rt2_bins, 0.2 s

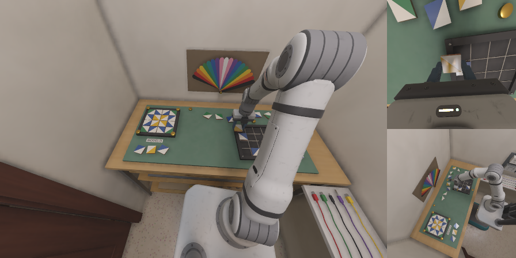R 529 -25 74, 0 0 -100, 10 -100 0, 47. Base. Camera -2 162 672, 61 10 -78, 16 -99 0

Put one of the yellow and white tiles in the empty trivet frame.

0 118 95 126 128 127 130 170 128 128 128
